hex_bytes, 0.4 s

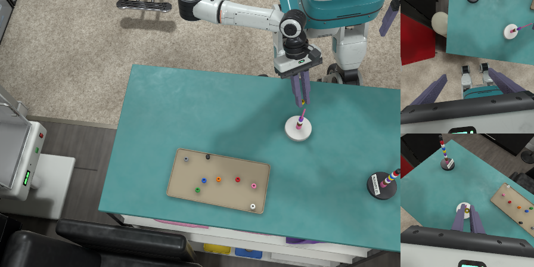R 235 1207 604, 19 87 -47, -93 0 -38, 15. L 529 1085 771, 0 100 0, -99 0 -14, 128. Base. Camera 2194, -6 92 39, 100 6 0

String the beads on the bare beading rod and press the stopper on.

7F77E37FC8058027E5FF5800800800800800800000800800800
